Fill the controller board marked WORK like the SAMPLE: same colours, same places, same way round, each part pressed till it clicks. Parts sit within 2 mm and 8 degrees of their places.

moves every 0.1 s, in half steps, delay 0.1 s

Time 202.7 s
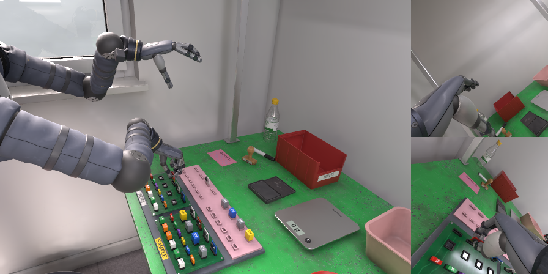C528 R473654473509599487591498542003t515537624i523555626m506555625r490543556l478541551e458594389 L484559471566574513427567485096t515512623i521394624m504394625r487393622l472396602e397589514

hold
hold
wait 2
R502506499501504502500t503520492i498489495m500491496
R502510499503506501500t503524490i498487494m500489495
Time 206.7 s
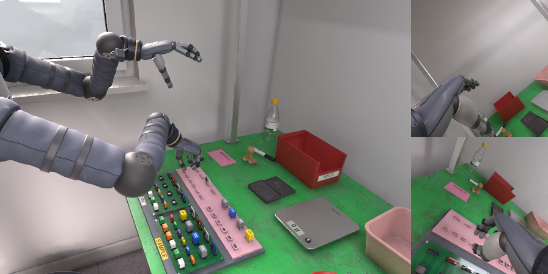C528 R490645472501600502592498540018t515531624i524563625m506563625r490541563l478540556e464589380 L484558471566574513427567485096t515512623i521394624m504394625r487393622l472396602e397588514

R566536503
R538546502500498500500r500500502l501500501
R515546500l501500501
R502536499
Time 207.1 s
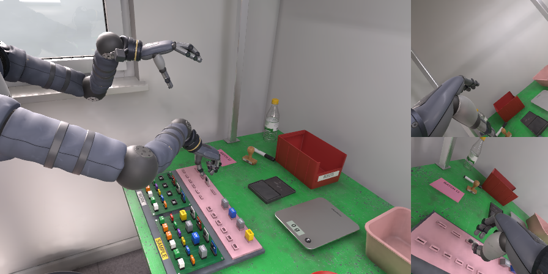C528 R505651472501600500591499542018t515531624i524563625m506563625r490541565l478540558e463588384 L484559471566574513427567485096t515512623i521394624m504394625r487393622l472396602e397588514

R499522498l500500501
R500512500
R500508500
hold
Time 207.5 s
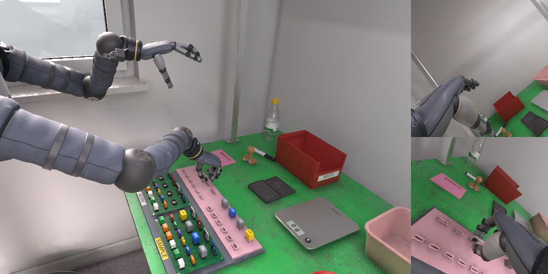C528 R505657472501600501591499542018t515531624i524563625m506563625r490541566l479539559e462591384 L484559471566574513427567485096t515512623i521394624m504394625r487393622l472396602e397588514

hold
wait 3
Rt500505500i500496500m500495500
R497498499
Rt500505500i500496500m500495500
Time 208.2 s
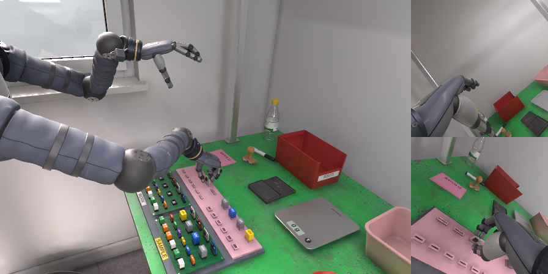C528 R505657472501600501591498542016t515532624i524562625m506562625r490541566l479539559e462591385 L484559471566574513427567485096t515512623i521394624m504394625r487393622l472396602e397588514

Rt500504500i500496500m500495500
Rt500504500i500496500m500495500
Rt500501500i500495500m500499500
Ri500498500m500499499
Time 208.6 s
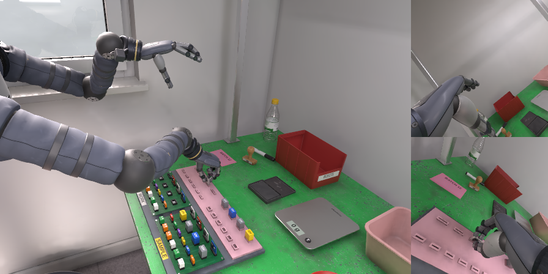C528 R505657472501600501591498542006t515536625i524557625m506556626r490541566l479539559e462591384 L484559471566574513427567485096t515512623i521394624m504394625r487393622l472396602e397588514

Rt501507498i499498499m500496498r500500499
Rt501513496i498496498m500494497r500500497l500500497
Rt502516494i498494497m499492496l501500497
Rr500500497
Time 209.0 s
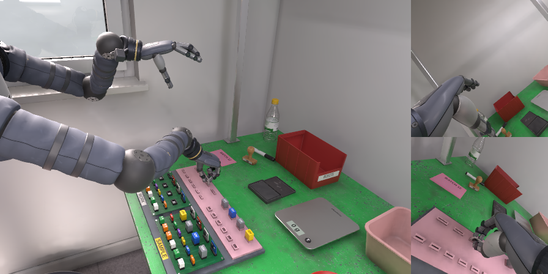C528 R505657472501600501591498542004t515537625i524556625m507556625r490541565l479539559e462591384 L484559471566574513427567485096t515512623i521394624m504394625r487393622l472396602e397588514

R500500500m499492497r500500497l501501498
R500496500i499493498r500500497l500500498
R500486500r500500497l500500498
R498474501r500500497l500500498
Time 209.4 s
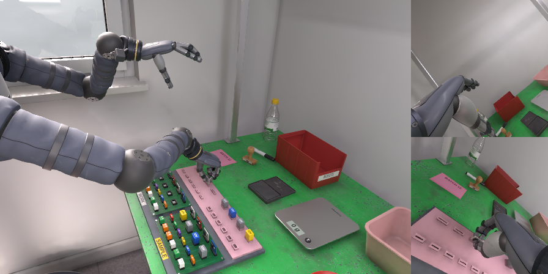C528 R505657472501600501591498542003t515538624i523556625m506556626r490541561l479540555e462591384 L484559471566574513427567485096t515512623i521394624m504394625r487393622l472396602e397588514

R496460500
R477460507497500499500t501513495r500501497l500501498e511482500
R445474518494500496500
R416490528490500496500
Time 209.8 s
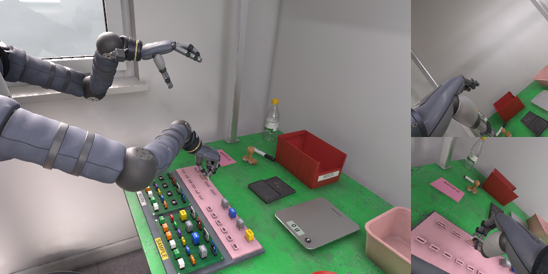C528 R503650472502600500591498542003t515538624i524556625m506556626r490541558l479540553e463588383 L484559471566574513427567485096t515512623i521394624m504394625r487393622l472396602e397588514

R400498535488500496500r499501499l500501499
R396500536487500495500
R398502536489500494500e476508553
R413506530490500496500
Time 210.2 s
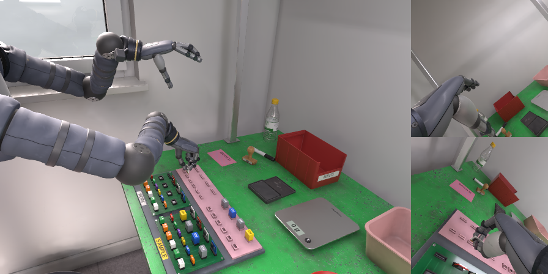C528 R483649479505600492591498542003t515538624i524556625m506555626r490542557l478542552e460590391 L484559471566574513427567485096t515512623i521394624m504394625r487393622l472396602e397588514

R434512523492500497500
R456520514495500498500
R481522506
R496518500
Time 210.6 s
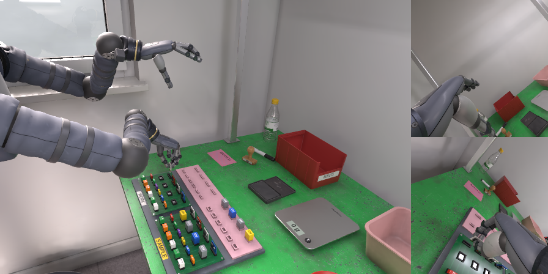C528 R468651484509599487591498542003t515538624i524556625m506555626r490542557l478542551e455593400 L483559471566574513427567485096t515512623i521394624m504394625r487393622l472396602e397589514

R500510500
hold
hold
R500500500
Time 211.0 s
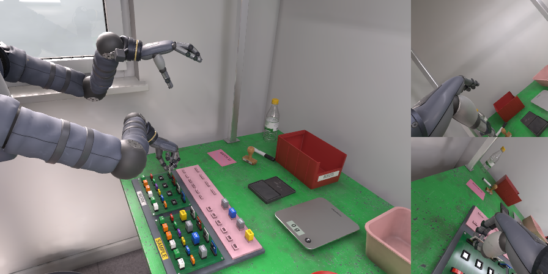C528 R468654484509599487591498542003t515538624i524556625m506555626r490542557l478542551e454594400 L484559471566574513427567485096t515512623i521394624m504394625r487393622l472396602e397589514

Rt500513496r500501499
hold
hold
R499504498500494496500t501520492i498490496m500489494
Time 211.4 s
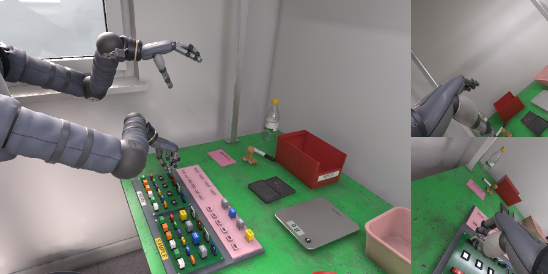C528 R468654484508599487591498542003t514537624i524556625m506555626r490543556l478542551e454594400 L484559471566574513427567485096t515512623i521394624m504394625r487393622l472396602e397589514

R499508498502490490500t502524490i498488495m499488493
R497508499m499487493
R498506501501498497500t502524490
R500506500
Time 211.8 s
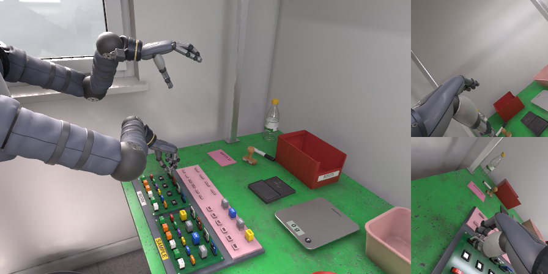C528 R468655484513598488589494546002t514538624i524555625m506555625r490543556l478542551e454594399 L484559471566574513427567485096t515512623i521394624m504394625r487393622l472396602e397589514

R499508498502500499500
R502510495510500504500
R504512490519500509500
R505512487522500511500
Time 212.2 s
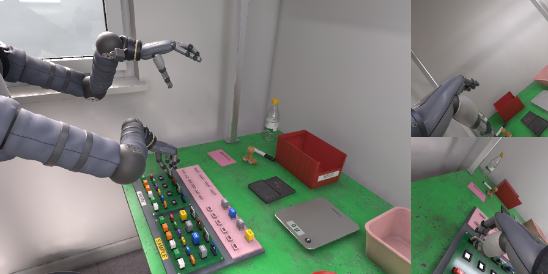C528 R468656484512599493589492546002t514538624i524555625m507555625r490543556l478542551e454595397 L483558471566574513427567485096t515512623i521394624m504394625r487393622l472396602e397589514

R504514490517500510500
R503514492509500507500
Re503500492
R501510497500500500500
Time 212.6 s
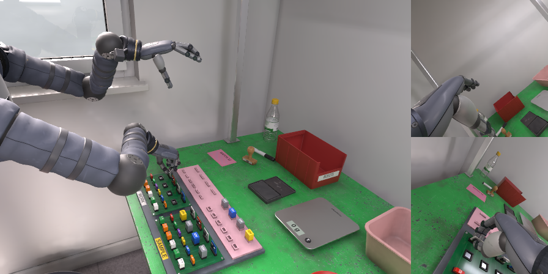C528 R468657483506600504589492545002t515538624i524555625m507555625r490543556l478542551e456598390 L483558471566574513427567485096t515512623i521394624m504394625r487393622l472396602e397589514

hold
hold
R500512496499500498500t504530486i496486493m498486492
R500514496t506542475i495479489m498479487
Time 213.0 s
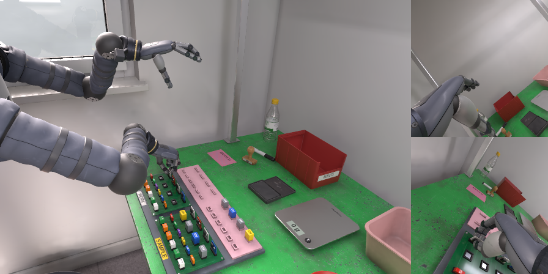C528 R468657483507600504589492545002t515538624i524555625m507555625r490543556l478542551e456597390 L483558471566574513427567485096t515512623i521394624m504394625r487393622l472396602e397589514

R500518496499500498500t507544472i495478488m499478486
R502518495i496477488
R501518493
hold
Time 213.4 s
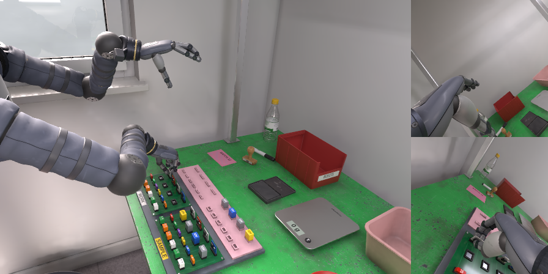C528 R468657483509599505589490545001t515539624i523555625m505555625r490543556l478542551e456598390 L483558471566574513427567485096t515512623i521394624m504394625r487393622l472396602e397589514

R502518495
hold
R502516495t505534482i497482491m499483490
R501508497t501512496i499494498m500494498
R500500500t500499500i501501500m499500500
R500498500t500498500i501502500m499502500
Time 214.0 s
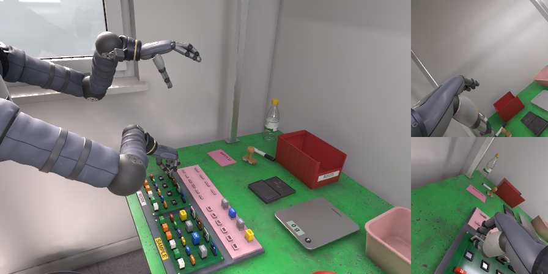C528 R468657483509600505589490545002t515539624i521556625m507555625r490543556l478542551e456598390 L483558471566574513427567485096t515512623i521394624m504394625r487393622l472396602e397589514

R500494500t500497500i500503500m500503500
R500480500t500497500i500504500m500504500
R503464497t500494500i501506500m500506500r500500503l501498502
R519460483i501503500m500504500r500499504l500499503
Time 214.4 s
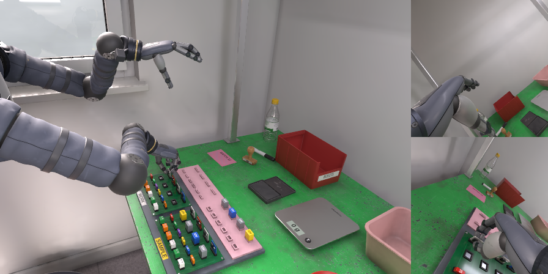C528 R468655483508600504589491545009t515535624i522560625m506559625r490543556l478542551e456597390 L484559471566574513427567485096t515512623i521394624m504394625r487393622l472396602e397589514

R539466469i501502500r500498507l500498506e527474467
R560478451499502503500r500499504e531472448
R576490438m501501500r500501503l500500503e526478437
R584498431499502503500r500500502l501500502e522480433
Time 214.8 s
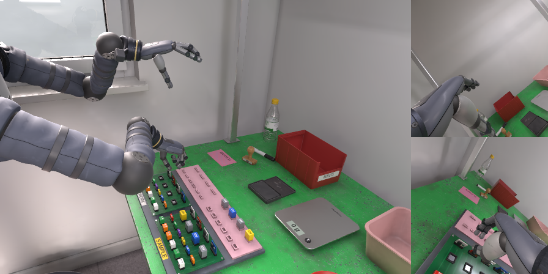C528 R476648477508600504589491544018t515530624i524563625m506563625r490541562l478539557e461592383 L484559471566574513427567485096t515512623i521394624m504394625r487393622l472396602e397589514

R584498431499502503500r500500502e518480434
R583498433499502503500e516478439
R583500433499502503500r500499501l500500501
R585500433499502503500r500499501
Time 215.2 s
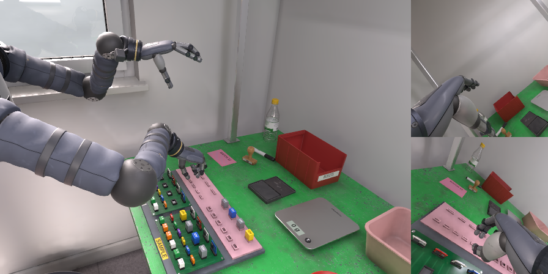C528 R494648462506600503590493543019t515530624i524563625m507564625r490541565l479539559e465588369 L484559471566574513427567485096t515512623i521394624m504394625r487393622l472396602e397589514

R583500433
R579506435499500503500
R571512442499502503500r500500501e503484471
R553524456e502490484
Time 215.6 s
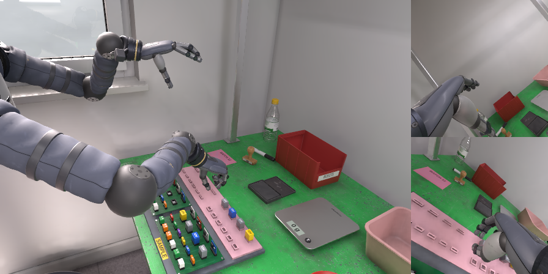C528 R511649448504600502590496543019t515530624i524563625m507564625r490540565l478539559e467584359 L484559471566574513427567485096t515512623i521394624m504394625r487393622l472396602e397589514

R532534474e498504494
R514532488
R503522497
R500512500
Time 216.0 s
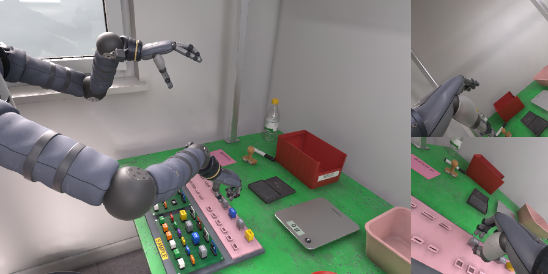C528 R519654441503600502591496542019t515530624i524563625m507564625r490540566l478539560e466584357 L484559471566574513427567485096t515512623i521394624m504394625r487393622l472396602e397589514

R500506500
hold
hold
hold
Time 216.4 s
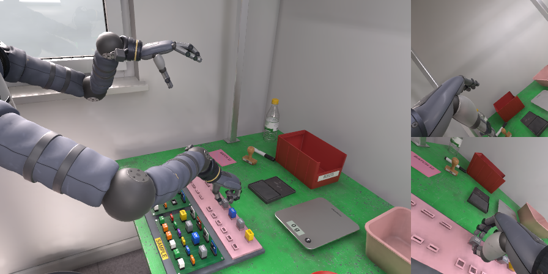C528 R520656441503600502591496542019t515530624i524563625m507564625r490540566l478539560e466585358 L484559471566574513427567485096t515512623i521394624m504394625r487393622l472396602e397589514

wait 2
Rt500504501i500496501m500495500
hold
R497500499t500504500i500494500m500494500
Rt500502499i500497499m500499499
Rt501508497i499496498m499497498r500500499l501500499
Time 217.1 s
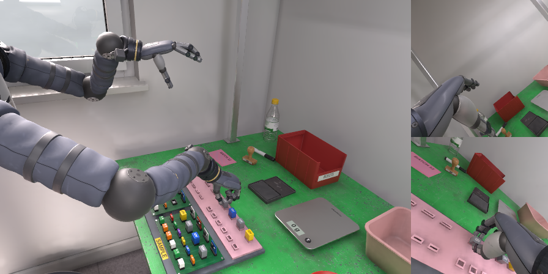C528 R519656441504600502591496542013t515532625i524560626m507560626r490540566l478539560e466585358 L484559471566574513427567485096t515512623i521394624m504394625r487393622l472396602e397589514

Rt502514496i499494498m499495497r500500497l501500497
R500500500t502516495i499492497m499493497
Rr500500497l501500497
Ri498492497r500500497
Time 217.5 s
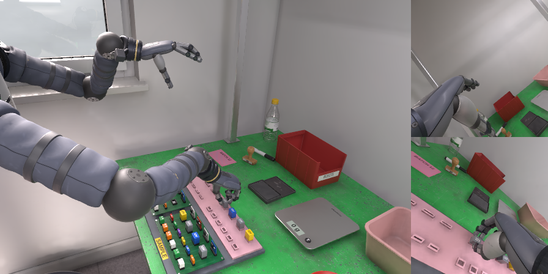C528 R519656441503600502591496542011t515533624i524560626m506560625r490540564l479539557e466585358 L484559471566574513427567485096t515512623i521394624m504394625r487393622l472396602e397589514

Rr500500497l500500498
R500496500r500500497l500500498
R500488500
R500474500r500501497l500501498
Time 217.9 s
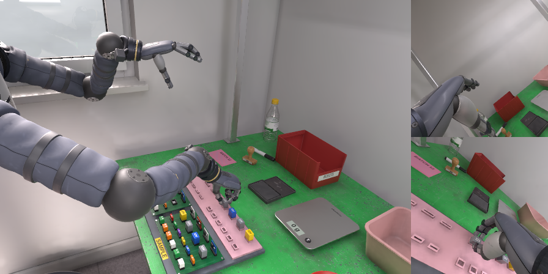C528 R519656441503600502591496542011t515533624i524560625m506560625r490540560l479539554e466585358 L484559471566574513427567485096t515512623i521394624m504394625r487393622l472396602e397589514

R500460500
R485454500501500502500
R460460502503500503500r500501498l500501498
R434470503508500503500
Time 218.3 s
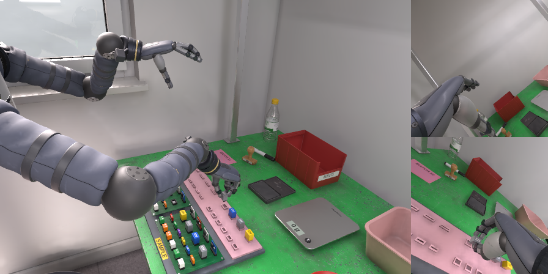C528 R517648441503600502591497542011t515533624i524560625m506560625r490541558l479540552e467582355 L484559471566574513427567485096t515512623i521394624m504394625r487393622l472396602e397589514

R413484504510500504500e490504465
R400496504511500506500t501514495r499501499l500501500e488508466
R396500506512500508500
R401506506512500508500
